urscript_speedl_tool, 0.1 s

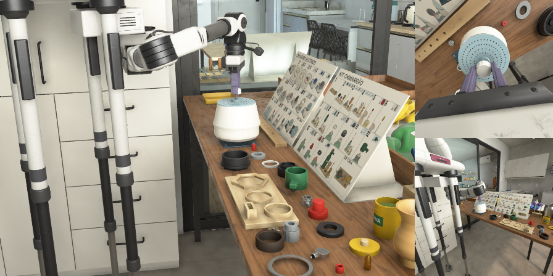R 87 342 1659, 0 100 0, -23 0 -97, 32. Base. Camera 527, -1 29 96, 100 3 0

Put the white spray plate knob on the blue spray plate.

speedl(in_tool([-0.002, -0.004, 0.022, 0.00, 0.00, 0.00]), a=5)
rq_move(205)
set_base([0.000, 0.000, 0.00])
